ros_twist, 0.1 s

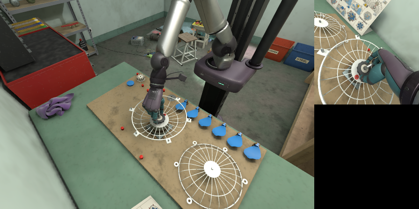R 535 -7 108, -4 12 -99, 94 35 0, 29, tips 15 16 125, 15 76 126, 6 45 63, -10 43 56, -22 42 51. Base. Camera 795 263 626, -45 -48 -76, -70 71 -3

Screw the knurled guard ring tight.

twist: {linear: {x: 0.005, y: -0.007, z: 0.001}, angular: {x: 0.00, y: 0.00, z: 0.00}}
gripper: {position: 0.028}
thumb: {thumb_x: -0.025, thumb_y: -0.136, thumb_z: 0.015}
index: {index_x: -0.021, index_y: 0.156, index_z: 0.024}
middle: {middle_x: 0.000, middle_y: 0.000, middle_z: 0.000}
ring: {ring_x: 0.000, ring_y: 0.000, ring_z: 0.000}
little: {little_x: 0.000, little_y: 0.000, little_z: 0.000}
cmd_vel: {linear: {x: 0.000, y: 0.000}, angular: {z: 0.00}}
